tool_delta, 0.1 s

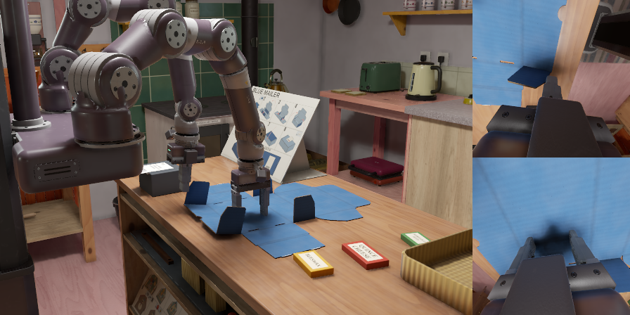R 33 501 1257, 0 100 0, 90 0 44, 70. L -150 448 1326, -8 100 -2, -89 -9 -44, 0. Base. Camera 516, 0 26 96, 100 1 0

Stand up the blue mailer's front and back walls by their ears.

R499499511499500500499 L501476482502501500501 B500500500
